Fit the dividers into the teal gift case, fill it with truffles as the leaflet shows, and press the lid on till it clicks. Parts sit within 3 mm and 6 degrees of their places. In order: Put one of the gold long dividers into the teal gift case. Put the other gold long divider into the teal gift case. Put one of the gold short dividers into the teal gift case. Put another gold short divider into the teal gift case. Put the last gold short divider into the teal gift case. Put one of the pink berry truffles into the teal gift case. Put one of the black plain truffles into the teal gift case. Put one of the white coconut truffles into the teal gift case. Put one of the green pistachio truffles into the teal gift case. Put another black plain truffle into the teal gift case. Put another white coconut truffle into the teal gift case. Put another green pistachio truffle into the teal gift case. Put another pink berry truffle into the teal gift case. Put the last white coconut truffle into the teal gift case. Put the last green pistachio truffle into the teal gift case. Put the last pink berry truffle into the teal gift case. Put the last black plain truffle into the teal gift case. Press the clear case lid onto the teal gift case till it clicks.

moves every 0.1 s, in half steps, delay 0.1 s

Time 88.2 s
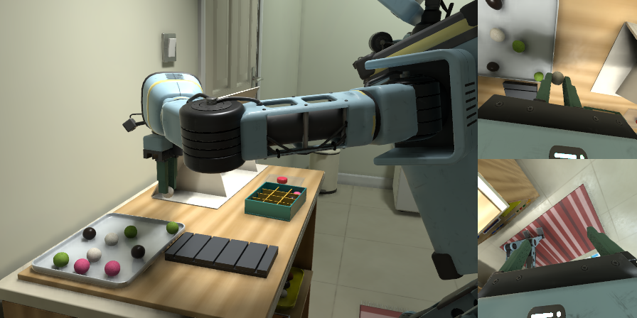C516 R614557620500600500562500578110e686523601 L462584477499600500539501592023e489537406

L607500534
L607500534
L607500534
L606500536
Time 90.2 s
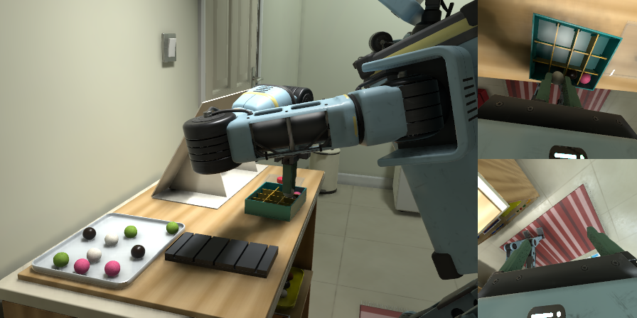C516 R614557620500600500562500578110e686522601 L529592498500600500539500592023e487547434

L500528500e501508496
L500518500
L500506500500500500510
L500502500
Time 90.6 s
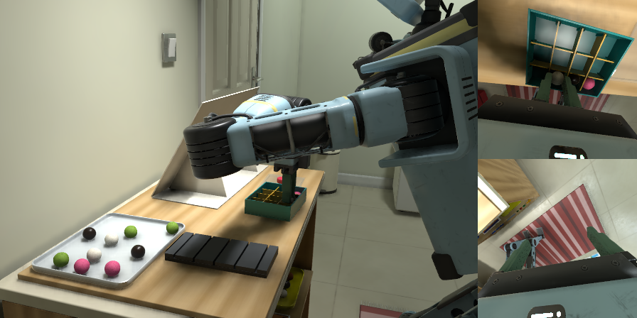C516 R614557620500600500562500578110e686523601 L529597498500600500539500592023e488549433

hold
L500500500
L500496500
L500482500
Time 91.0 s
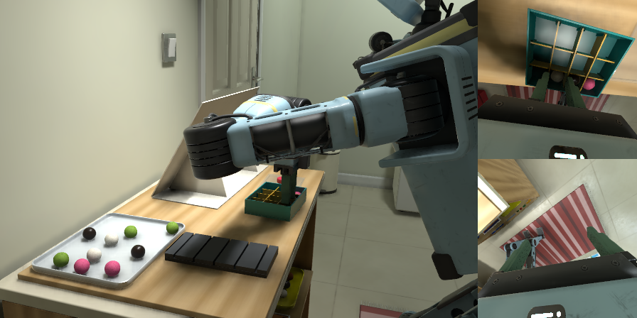C516 R614557620500600500562500578110e686523601 L529597498500600500539500592033e488549433

L498466499
L484452492
L465448481
L439464466
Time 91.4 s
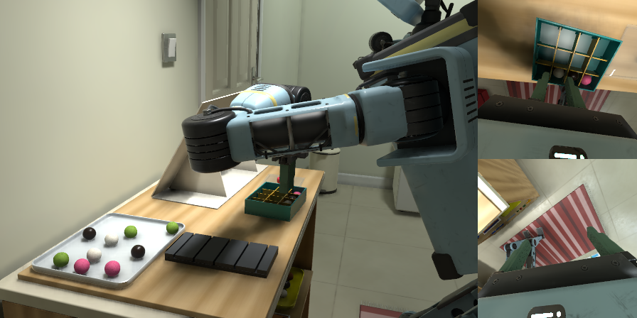C516 R614557620500600500562500578110e686523601 L526589497500600500539500592033e487546433

L416488453
L405500448
L402500446e514484408
L402500446e517482417
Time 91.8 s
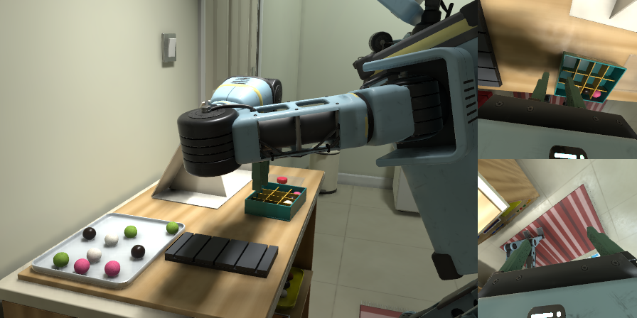C516 R614557620500600500562500578110e686523601 L508586487500600500539500592033e487542416

L402500446e518482430
L402502446e519486440
L402500446
L402500446
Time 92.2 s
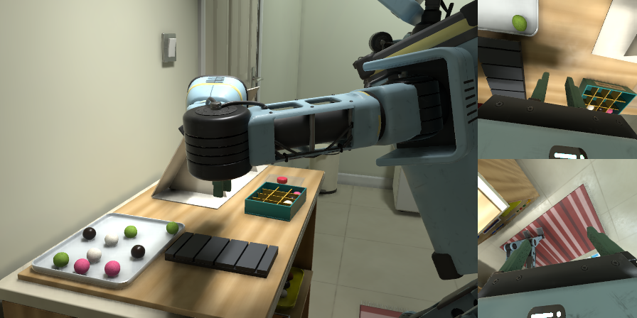C516 R614557620500600500562500578110e686523601 L487586475501600501539499592033e491538400

L405504448
L416518453499500502500
L432532461
L460538478
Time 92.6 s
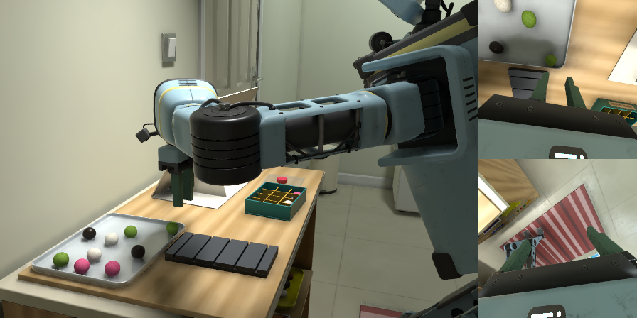C516 R614557620500600500562500578110e686522601 L467588464501600500539499592033e494537392

L484536492
L497524498
hold
hold
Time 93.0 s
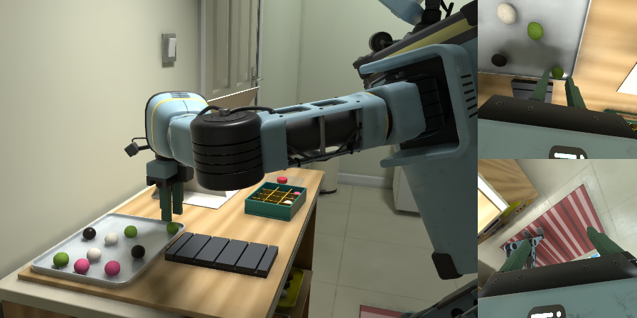C516 R614557620500600500562500578110e686522601 L463594462500600500539500592033e495539392

hold
hold
L499510502
L499520502
L500524500
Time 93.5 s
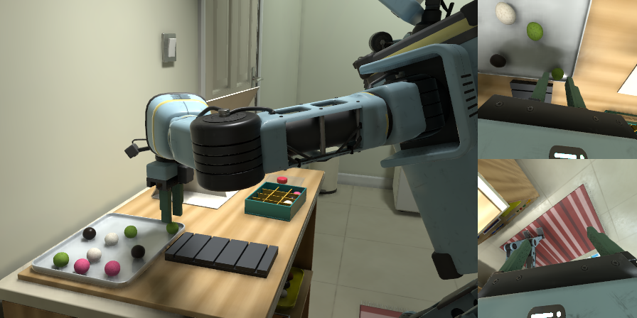C516 R614557620500600500562500578110e686522601 L463596462500600500539500592033e495539392

L500522500
L499514502
L499506502
hold
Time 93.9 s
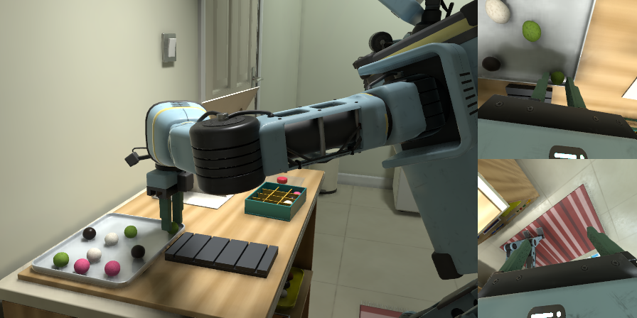C516 R614557620500600500562500578110e686522601 L463600462500600500539500592033e495541392

hold
L500500500500500500487
hold
hold
hold
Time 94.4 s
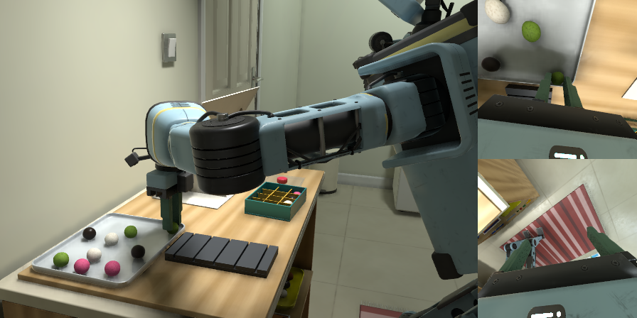C516 R614557620500600500562500578110e686522601 L463600462500600500539500592024e495541392

L500492500
L500476500500500500495e498486499
L504454501
L513436506
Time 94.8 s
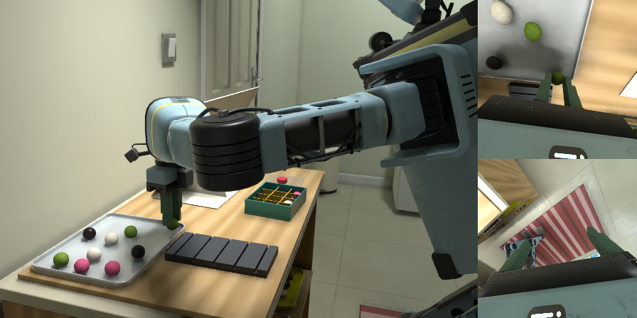C516 R614557620500600500562500578110e686522601 L463596462500600500539500592023e495540392

L533438515
L559456528
L580476535
L591492540
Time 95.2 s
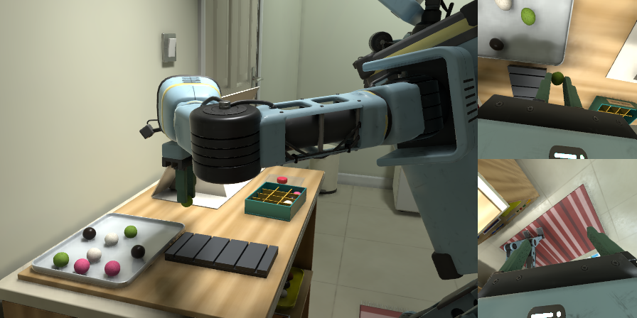C516 R614557620500600500562500578110e686522601 L473585466499600500539500592023e494537392

L596498543e488504528
L597500546e484504538
L597500546e483506544
L596500543
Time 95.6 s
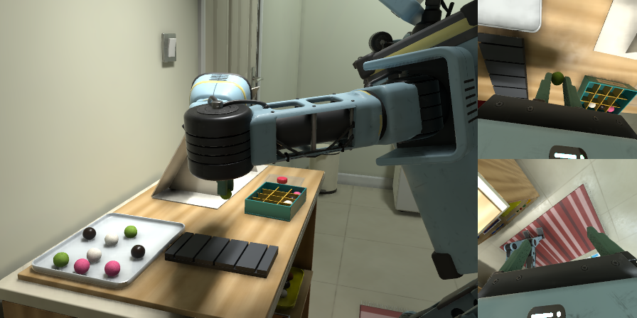C516 R614557620500600500562500578110e686522601 L494584476499600500539500592023e492537398

L596500543
L597500542
L591504540501500498500
L580512535e491512571
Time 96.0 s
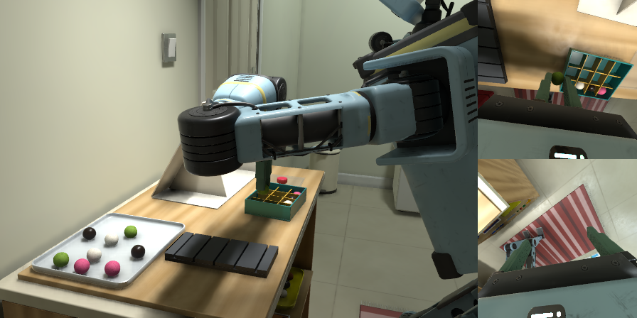C516 R614557620500600500562500578110e686522601 L515584485499600500539500592023e488540412

L557520526
L529526515
L512526503
hold
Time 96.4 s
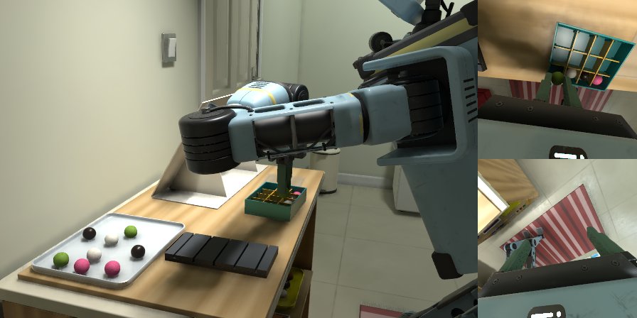C516 R614557620500600500562500578110e686522601 L525589490500600500539500592023e487544424

hold
hold
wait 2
L500510500
L500518500
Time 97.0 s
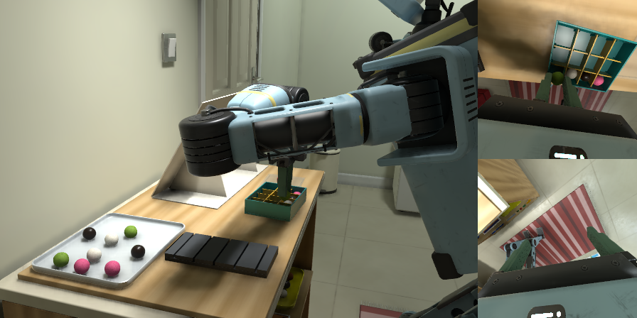C516 R614557620500600500562500578110e686522601 L525590490500600500539500592023e487545424

L500520500
L500518500
L500512500
L500506500500500500510
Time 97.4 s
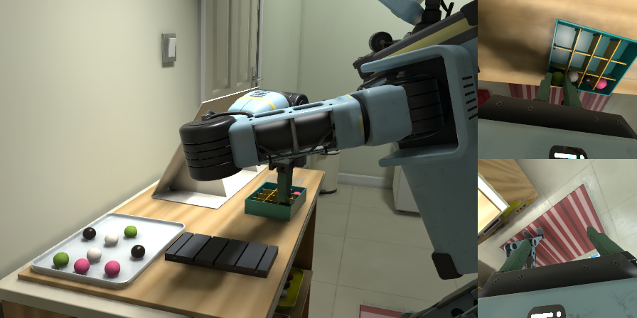C516 R614557620500600500562500578110e686522601 L525594490500600500539500592023e487547423

L500502500500500500509
hold
hold
L500496500
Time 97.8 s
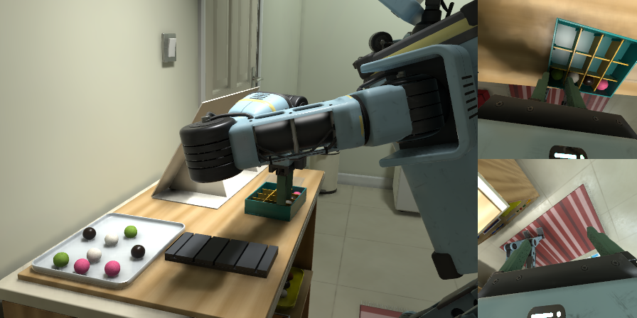C516 R614557620500600500562500578110e686522601 L525595490500600500539500592032e488547423

L498484499
L495470497
L483462486500502500500
L465460474
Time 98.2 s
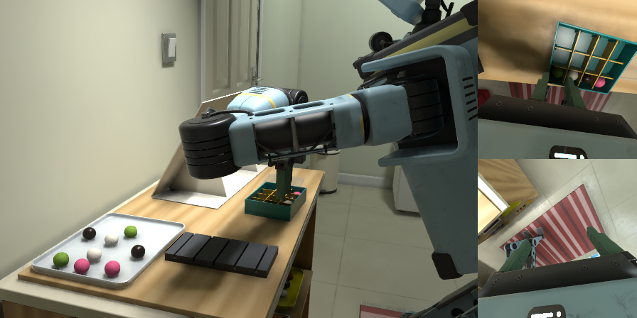C516 R614557620500600500562500578110e686522601 L525590489500600500539500592032e487545423

L443472456500506500500
L424490444500508500500
L418500440500508500500
L416502438500508500500
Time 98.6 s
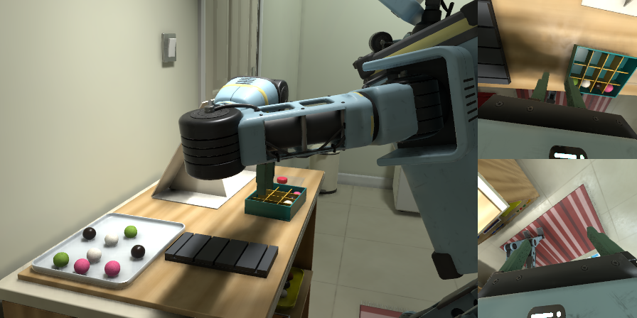C516 R614557620500600500562500578110e686522601 L511586479500600501543499590032e489541408

L417502437497508501500
L417500437499508502500
L416500438500508500500
L416500438500508500500
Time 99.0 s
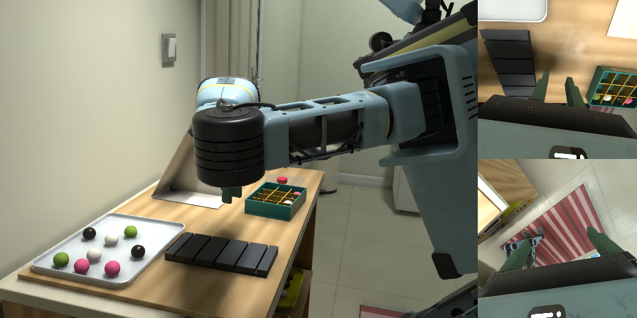C516 R614557620500600500562500578110e686522601 L493586465500600500549500587032e495537390

L416500438499510502500
L416500438499510502500
L417502437499508502500
L417502437499508502500
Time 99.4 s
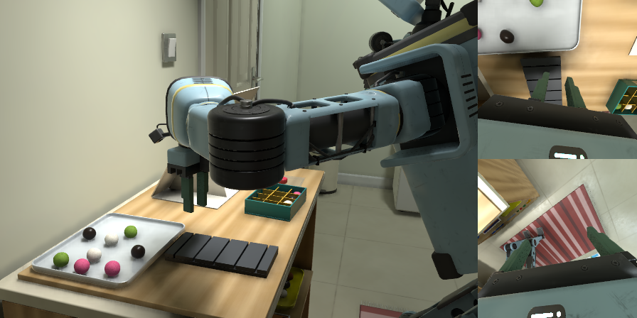C516 R614557620500600500562500578110e686522601 L474586452500600500555500584032e501535381

L416500438500508500500
L419504441500508500500e506492492
L431520449499508502500e502496497
L448534463499506502500e499502502
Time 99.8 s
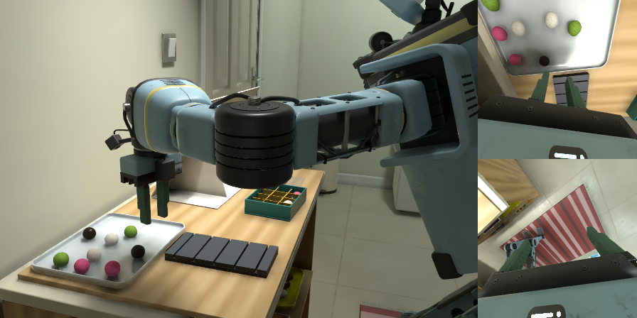C516 R614557620500600500562500578110e686522601 L457587438501600501560499580032e503533377

L470538480
L488534492
L498520499
hold
